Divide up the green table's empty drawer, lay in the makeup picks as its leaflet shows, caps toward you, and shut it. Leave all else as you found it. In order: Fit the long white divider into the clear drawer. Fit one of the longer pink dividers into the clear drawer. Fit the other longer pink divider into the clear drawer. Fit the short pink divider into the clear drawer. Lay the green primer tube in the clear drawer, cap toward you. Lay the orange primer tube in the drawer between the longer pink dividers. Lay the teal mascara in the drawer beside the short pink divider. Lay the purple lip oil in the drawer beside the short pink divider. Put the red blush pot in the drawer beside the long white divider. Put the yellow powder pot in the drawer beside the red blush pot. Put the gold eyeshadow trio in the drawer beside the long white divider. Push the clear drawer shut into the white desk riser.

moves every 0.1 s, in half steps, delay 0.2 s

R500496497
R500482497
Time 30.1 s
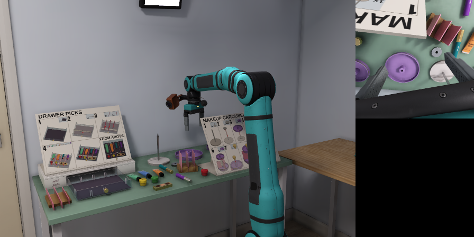C512 R520605691500600500433500426110

R500456497
R500422494501502501500
R498392491503502503500
R495376480504506504500
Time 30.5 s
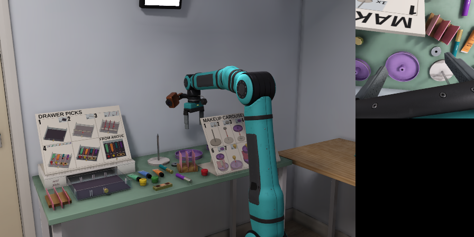C512 R520602691500600500433500426110

R491370465505508506500
R485376445509512508500
R479386424510514510500
R473400404511516511500
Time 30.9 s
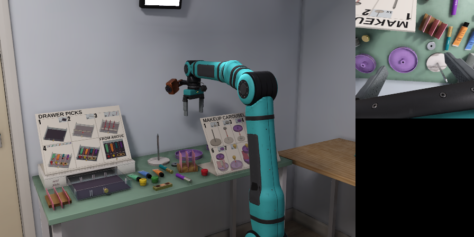C512 R519583688497600502431500428110

R469416392513516511500
R467430383512516511500
R466440377511516510500
R466446374510516510500
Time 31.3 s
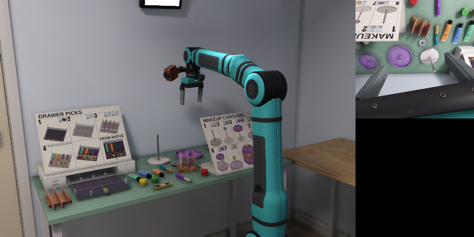C512 R514567674492599509425500434110

R467452372512514509500
R465456369512514510500
R465460370512514510500
R465462368511514510500
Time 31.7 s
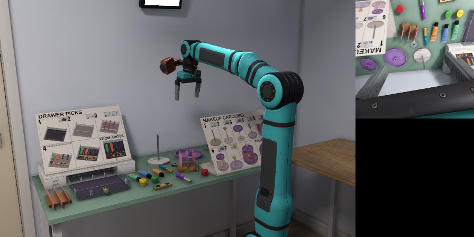C512 R509559654489598517419501441110

R466466368510514509500
R469468372512512508500
R468470377511512506500
R472476395508510505500
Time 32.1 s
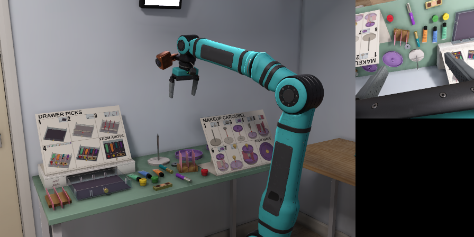C512 R503554633486596524415500448110

R479480416506508504500
R486486445
R493492469501502504500
hold
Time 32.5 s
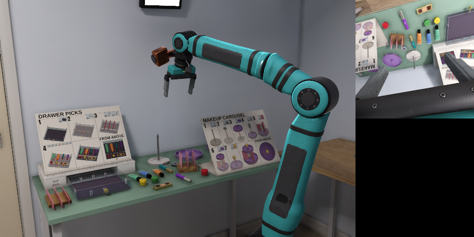C512 R498550617485594530412501452110

hold
hold
hold
hold
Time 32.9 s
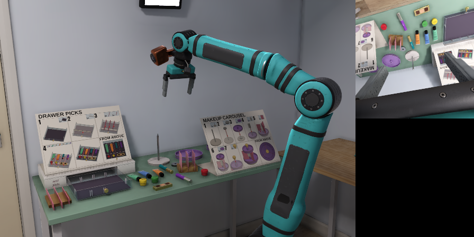C512 R498550615484594530412500453110

hold
R504496499
hold
R503496497
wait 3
E497500
E482501
E455502
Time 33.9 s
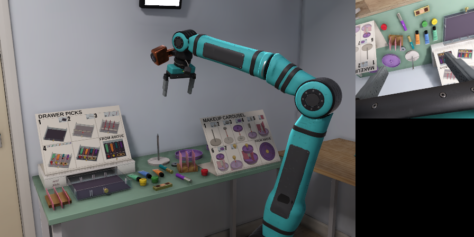C512 R498549615484594530412500453110

E422504
E390506
E366507
E352508
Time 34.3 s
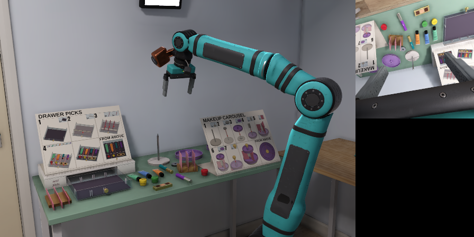C512 R498549615484594530412500453110

E350508
E359508
E380506
E410505
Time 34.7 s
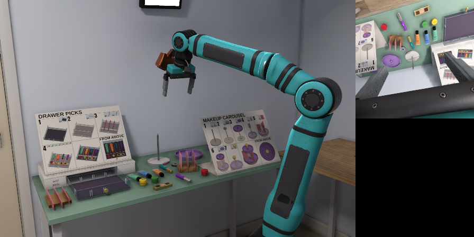C512 R498549615484594530412500453110

E446503
hold
hold
hold
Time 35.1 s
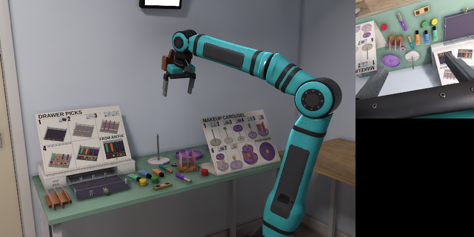C512 R498549615484594530412500453110

hold
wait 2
B500499500
B498493500
R503498499 B495482500
